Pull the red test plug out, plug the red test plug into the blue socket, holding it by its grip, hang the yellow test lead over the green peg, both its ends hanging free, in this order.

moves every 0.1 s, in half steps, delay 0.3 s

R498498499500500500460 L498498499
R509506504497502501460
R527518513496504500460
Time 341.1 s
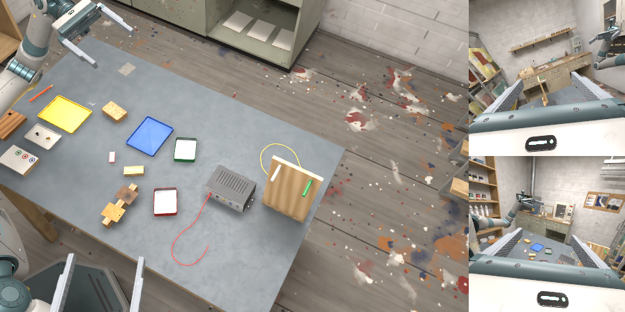C557 R442712321503507600600501497128e466787256 L425706465577507436436517425128e328773503

R555534525490506502460
R580550537488508503460
R597564547482512505480
R602574556480514504500e477546511
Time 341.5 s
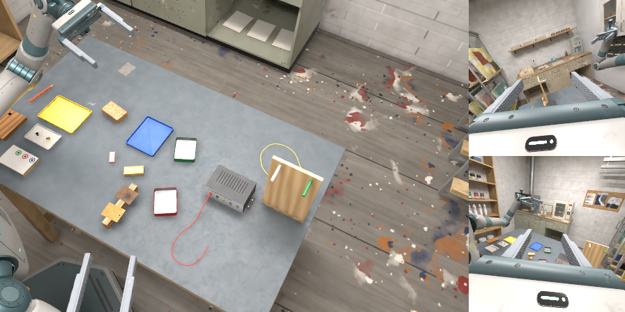C557 R445713323504509600600501496065e466787257 L425706465577507436436517425128e329773503

R601578562480514504500e471542496 L496498498
R597582567480514504500
R590584572483514503500
R582588580483514503500
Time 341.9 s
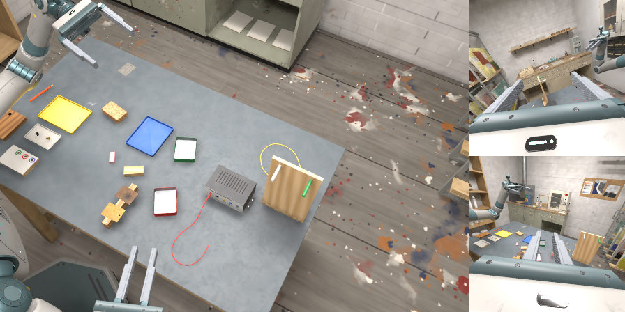C557 R461724331509518598599503490030e464794261 L425706465577507436436517425128e329773503

R573590586483514503500
R565592589483514503500
R555594591483514503500e493536549
R547594594483514503500e494536557
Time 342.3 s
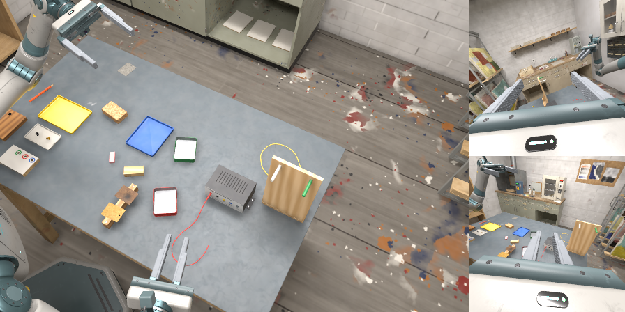C557 R476738344515528595598504483030e461801263 L425706464577507436436517425128e329773503

R540596595483512503500e492536560
R533598596483512503500e490536559
R526600596483512503500e488536560
R517602596483514503500e486536564
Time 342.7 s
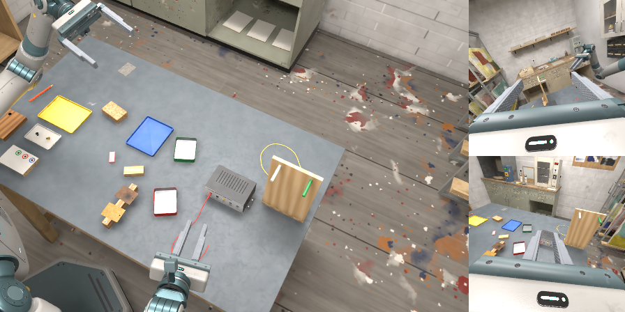C557 R485752357520537591597505477030e459807270 L425706465577507436436517425128e329773503

R508604594483514503500e483538567
R499606592482514505500e479538570
R488608589480514504500e475538570
R479610585479514503500e470538570
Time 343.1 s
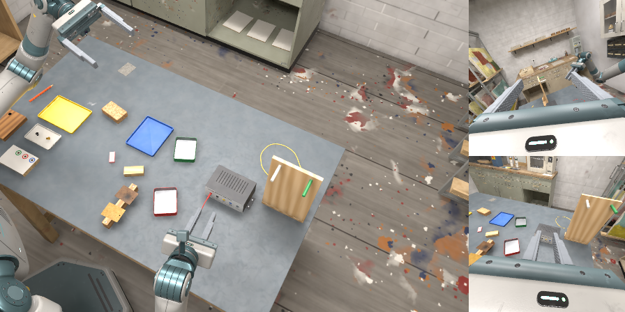C557 R490771376526547584595504469030e457813280 L425706465577507436436517425128e328773503

R467614577478516505500
R459616569478516505500
R466614564480514504500
R481610561486510502500
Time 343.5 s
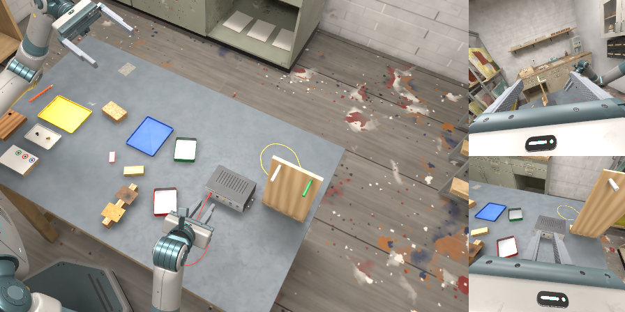C557 R489790391531557576592502461030e453819291 L425706465577507436436517425128e328773503

R497596554490506502500
R505574542
R508546526
R506522511
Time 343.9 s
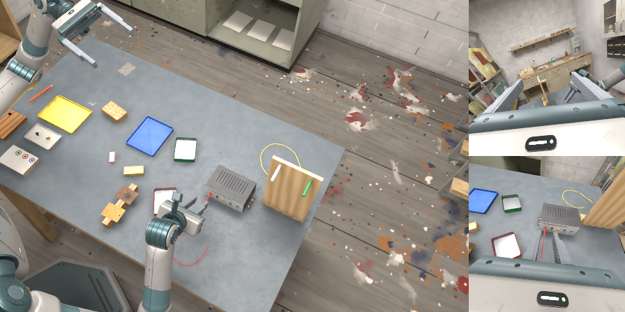C557 R484809402534566567589500454030e447826300 L425706465577507436436517425128e328773503

hold
hold
hold
hold
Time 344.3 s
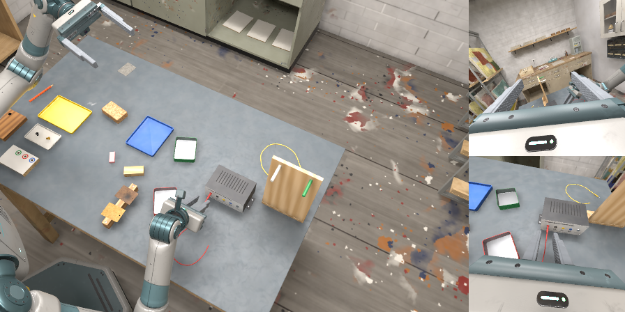C557 R485818407535567565588500453030e443829302 L425706465577507436436517425128e328773503

hold
R498496495
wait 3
R500500500
R507510510
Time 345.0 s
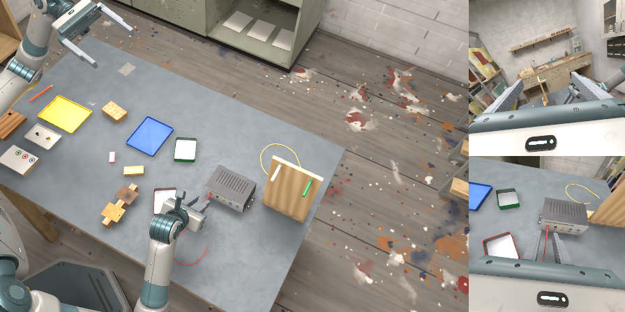C557 R485817407535567566588500453030e443829302 L425706465577507436436517425128e328773503

R513522519
R519536531
R519540535e485512524
R520540533502502501500e485512524
R516532527
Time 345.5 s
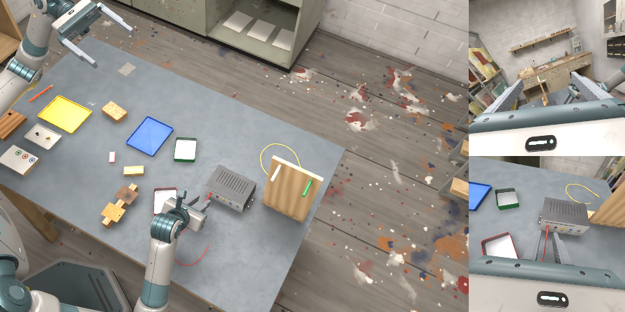C557 R486819408535567565588500453030e443829303 L425706465577507436436517425128e328773503

R512520517
hold
hold
hold
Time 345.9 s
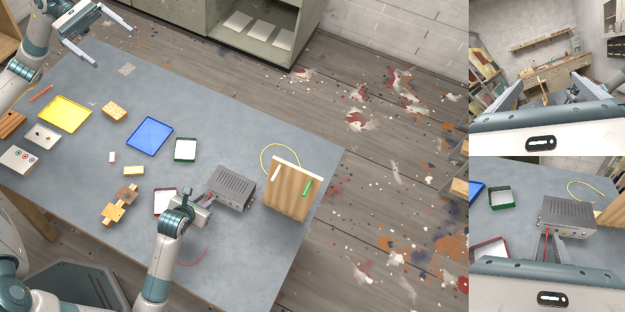C557 R490826414535567565588500453030e440830306 L425706465577507436436517425128e329773503

R499498497501500498470
hold
hold
hold
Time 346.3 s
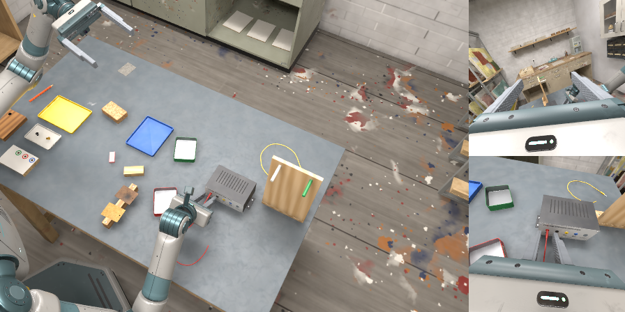C557 R490827415535567566588501453030e440831307 L425706465577507436436517425128e329773503

hold
R498498495
R496498489
R492498483
R489498477
R486498474
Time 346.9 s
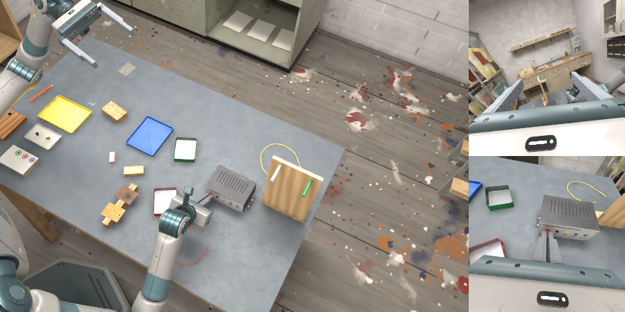C557 R490827415535566566588500453004e440831306 L425706465577507436436517425128e328773503

R487498472
R499498469
R516498465
R540498461
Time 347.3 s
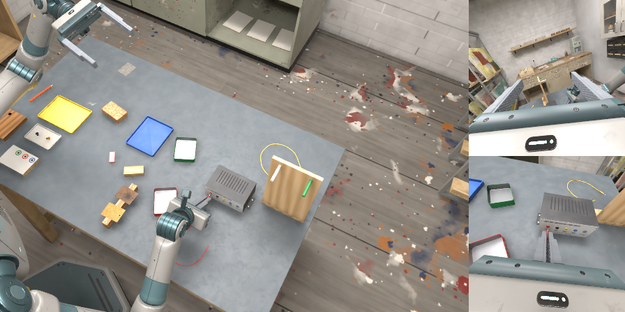C557 R488827412535566566588500453004e439831304 L425706465577507436436517425128e328773503

R561498458
R575498457
R575498462500500500500
R561498477
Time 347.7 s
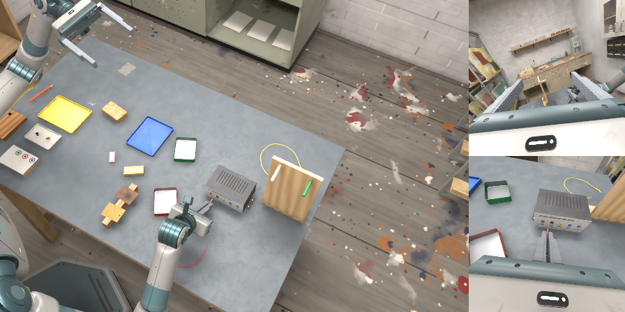C557 R492827407535567566588500453004e440831299 L425706465577507436436517425128e329773503

R541498497
R522498506
hold
hold
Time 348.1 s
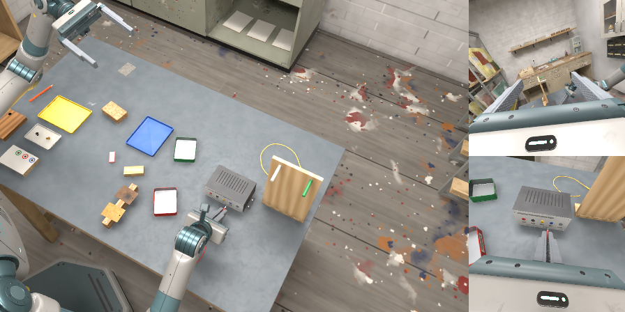C557 R503827402535567566588500453004e445827294 L425706465577507436436517425128e329773503

hold
R499498497
hold
R501498498
R502498501
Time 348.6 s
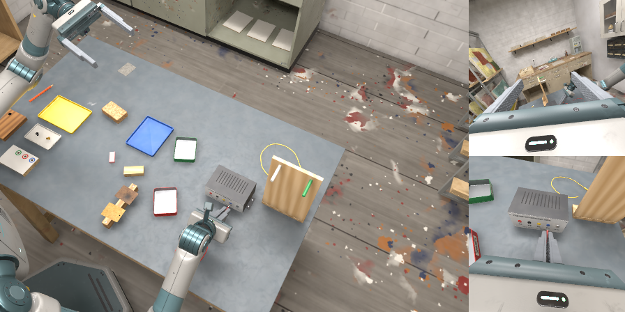C557 R505827403535567566588500453004e446826295 L425706465577507436436517425128e328773503

R503498503
hold
R503498503
R501498503
R502498505
R504498506
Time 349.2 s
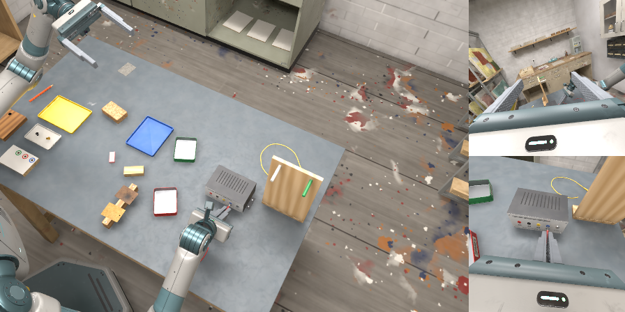C557 R506827403535567566588500453004e446826296 L425706465577507436436517425128e328773503

R505498509
R507498510
R508498512
R508498512
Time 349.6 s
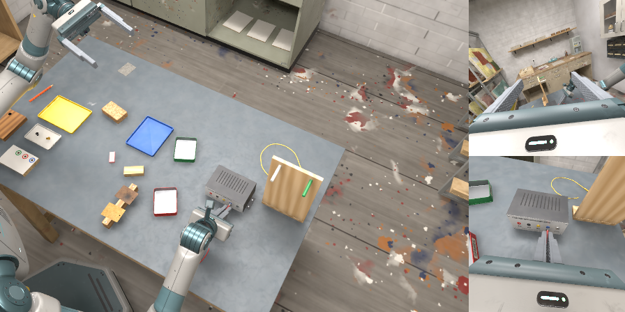C557 R506827404535567566588500453004e447826296 L425706465577507436436517425128e329773503

R508498512
hold
R503498503
R501498498e493504506
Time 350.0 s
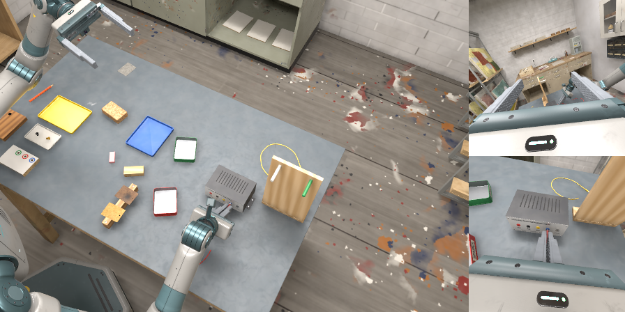C557 R507827405535567565588500453004e447825298 L425706465577507436436517425128e329773503

R500498496
hold
hold
hold
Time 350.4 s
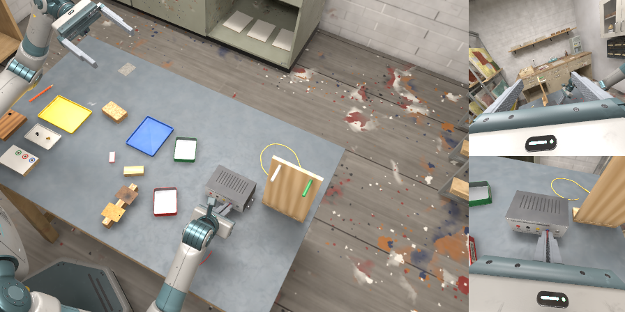C557 R507827406535567565588500453004e447825299 L425706465577507436436517425128e329773503

R499498497
hold
R499498497500500500526 L501502498500500500460
L515516500501494503460
L533536504499488506460
L559562511499482513460
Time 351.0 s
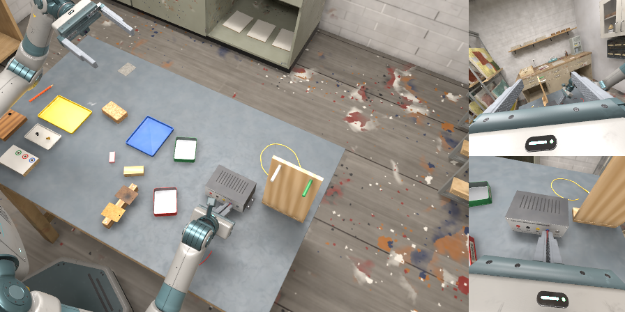C557 R507827406535567566588500453004e447826299 L425706465577507436436517425128e328773503

L578586518499476517462
L591600522500470520500
R499496497 L596608522501468522500
R494480489 L596610522501466522500
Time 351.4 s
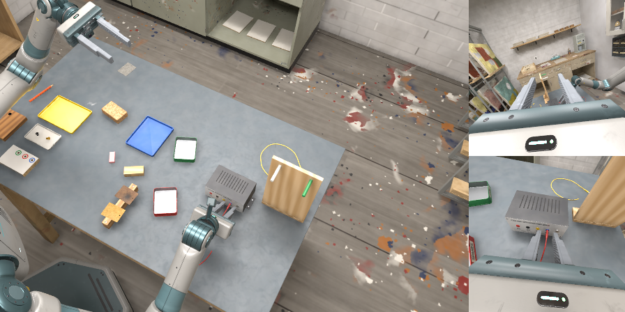C557 R507827406535567566588500453030e447826299 L430711466580509440440515422048e328774502

R489462477 L597610525499466522500
R484438458 L597612525499466522500
R481422441500502500500 L597612525499466522500e549528480
R487420417503504499500 L597612525499466522500
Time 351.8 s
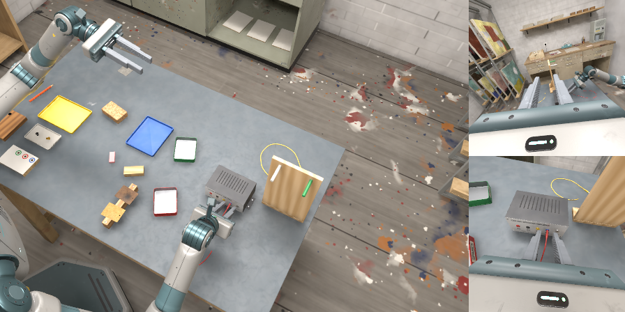C557 R507827406535567566588500453030e447825299 L443726470586518453451509413036e329777501

R495426401503506499500 L595612524501466522500
R504440385503508499500 L595610524501466522500
R512446378503510497500e496484412 L595610524501466522500
R515450372505512498500e489484409 L594610526499466522500
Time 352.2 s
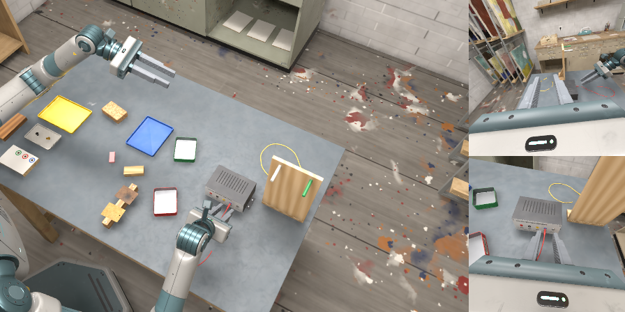C557 R505815397536566566588500452030e450823293 L462747475591530471469502405036e335781499

R516452373505512498500e485484407 L594612526499466522500
R514454379505510498500e484480409 L591612527499466522500
R514458388503510497500 L592610525501466522500
R510466410 L591610527501466522500
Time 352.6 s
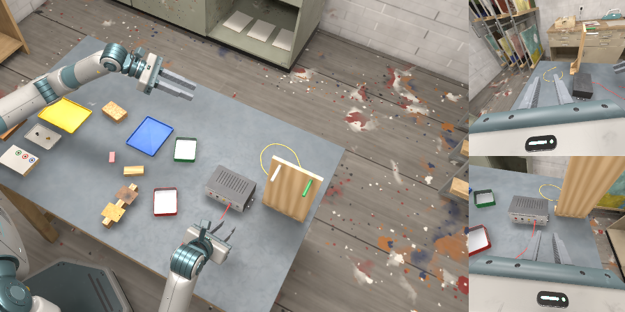C557 R506806378541564565585500447030e450820279 L478766479590542488487499401036e347785494

R509474433501506498500 L589610526501466522500
R504486462 L585608526500466520500
R501492483 L580600523500468520500
L566580519501474516500
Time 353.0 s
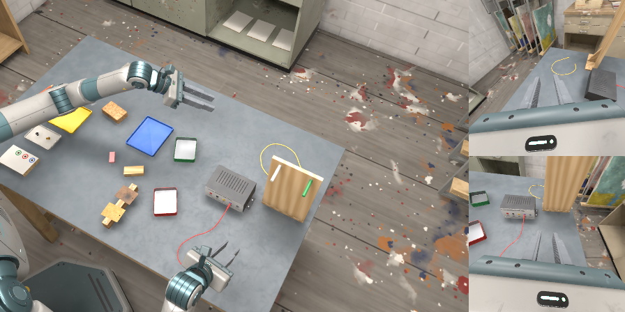C557 R509799359545562564582500442030e447817264 L494785483585553504506498400036e361788486

L549558514501480512500
L525532507
L509512504
hold
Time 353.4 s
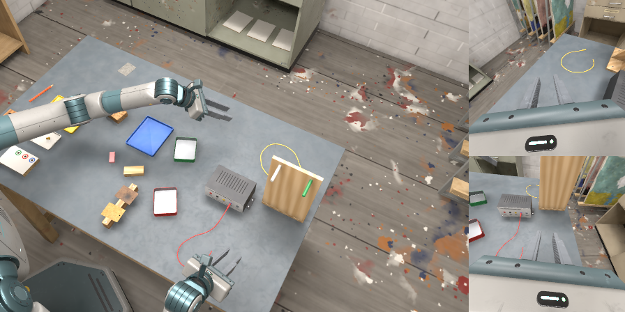C557 R510797354546562564581500441030e446815260 L508803487576562518523499403036e376788475

hold
hold
R497498501
hold
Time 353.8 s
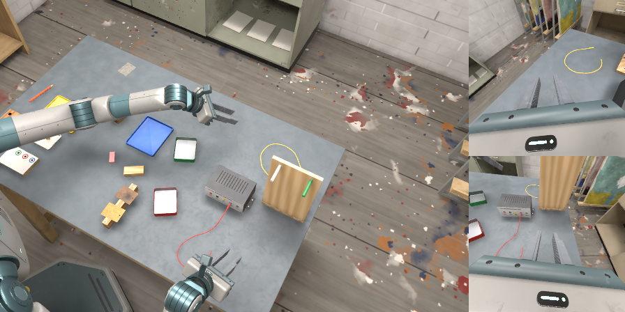C557 R510797354546562563581500441030e446815260 L511807488574564522528500404036e380788472

hold
R494498504 L495496502
hold
L495496502
L496496500
hold
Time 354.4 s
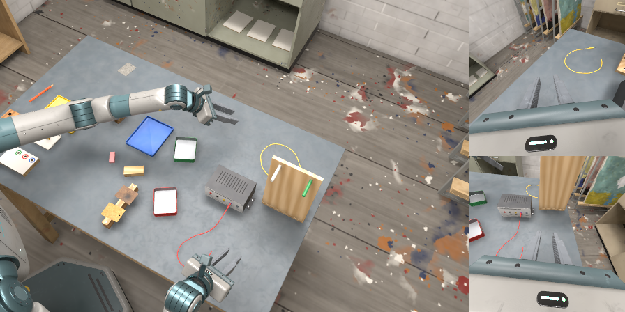C557 R510797354546562563581500441030e446815260 L512807488574564522528500404036e380788472

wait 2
B502497500
B507488500
B515474500
B522461500
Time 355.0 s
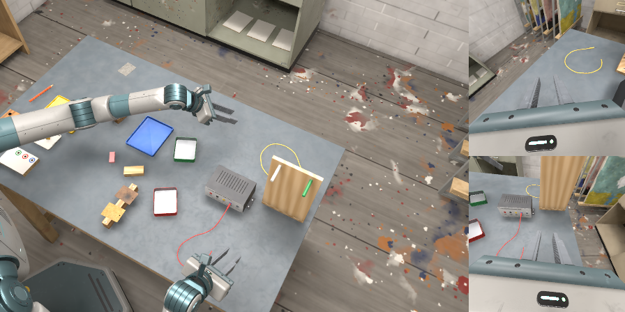C557 R509797354546562564581500441030e446815261 L511807488574564522528500404036e380788472

R508504493502500501500 B526454500
B527453499
B524458499
B518468500
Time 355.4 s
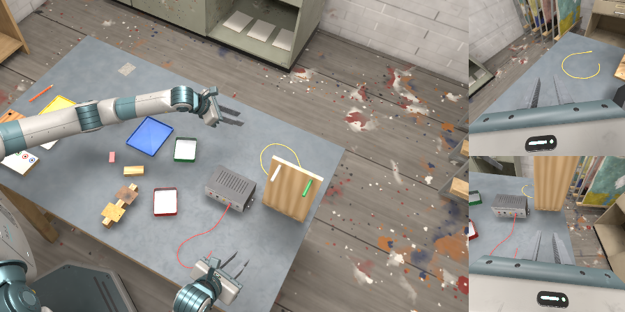C557 R518797350547562563581499441030e456815256 L520807485574564522528500404036e389788467

B510483501
hold
hold
hold
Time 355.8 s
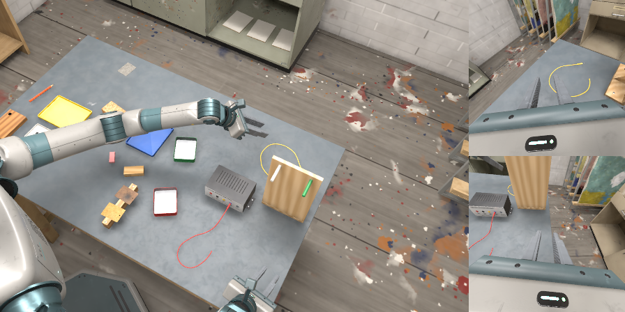C557 R538798340546562564581501441030e474816246 L540807474573564522528501404036e407788458

hold
hold
hold
hold
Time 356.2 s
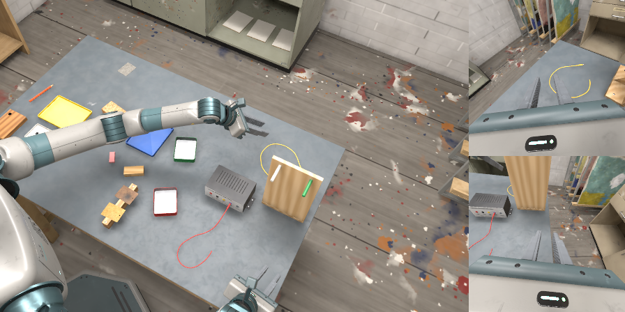C557 R537797341547562564581500441030e475816246 L539806475574564522529500404036e408788458

hold
hold
hold
hold
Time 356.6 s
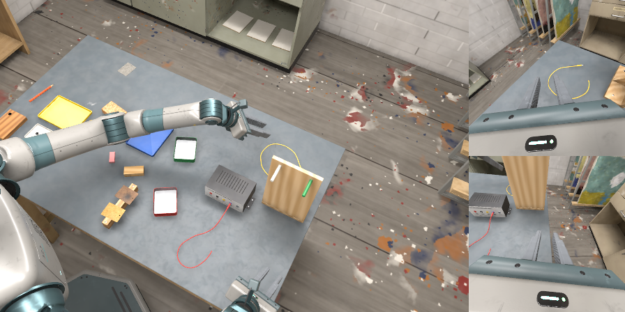C557 R538797340546562564581500441030e475816246 L540807474574564522528500404036e409788458

L504516502
L511534505
L518556508
L524566509
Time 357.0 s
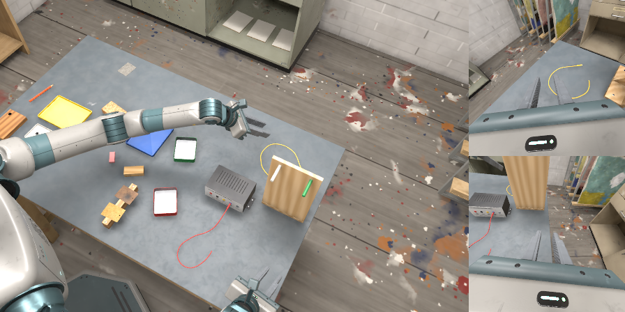C557 R538797340546562564581500441030e475816246 L540807474574564522528500404036e408788458

L526572510
L526574510
L524572509
L521568507
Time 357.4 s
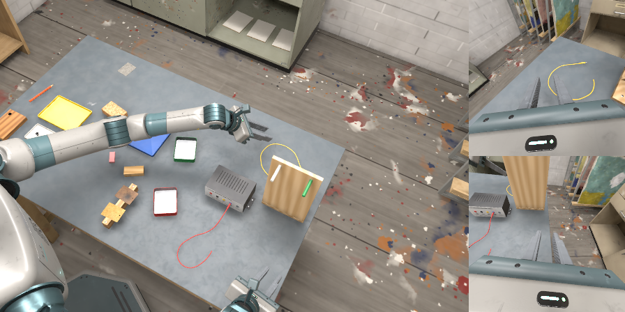C557 R538797340546562564581500441030e475816246 L543815475573564522528500404036e410789455

L515554507
L507538503
hold
L498506499
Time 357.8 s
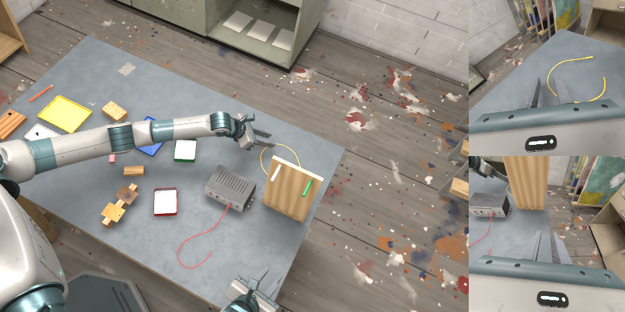C557 R538797340546562564581500441030e475816246 L548829477573564522528500404036e414791450

hold
hold
L496498500500500500465
hold
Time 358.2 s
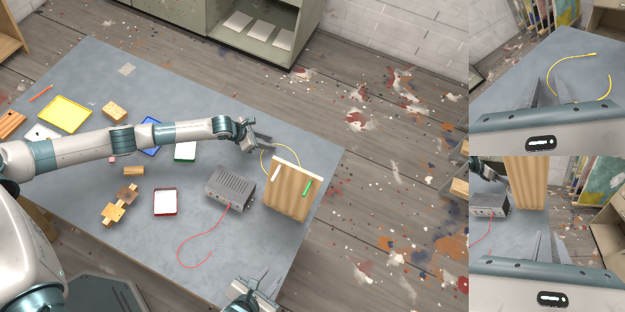C557 R538797340546562564581500441030e475816246 L549832477574564522528500404036e415791448

hold
hold
L497496501
L498484499
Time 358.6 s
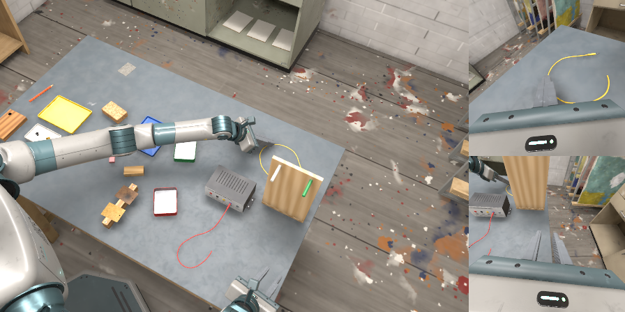C557 R538797340546562564581500441030e475816246 L549832477574564522528500404000e415791448

L498466499
L496442498
L495422497
L493402492500502500500
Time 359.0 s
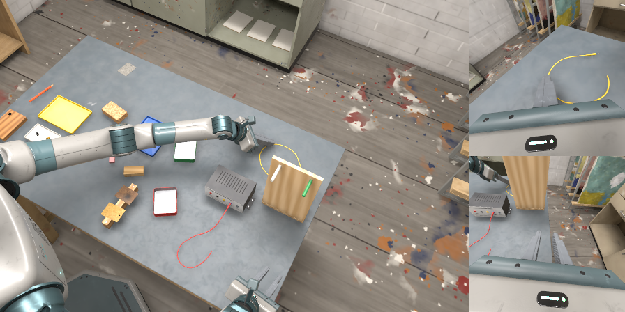C557 R538797340546562564581500441030e475816246 L549831477574564522528500404000e415791448

L491386487500506500500
L489376482499508502500
L486370478497510501500
L487366476498510499500
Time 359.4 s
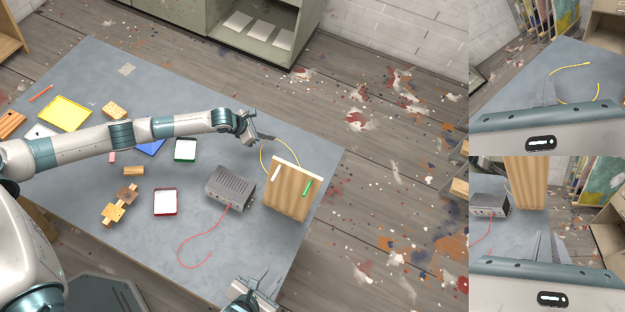C557 R538797340546562564581500441030e475816246 L549819477574564522528501404000e415788451

L485366475498512499500
L484368473500512500500
L485368475499512502500e518438508
L485372475499510502500e517438506
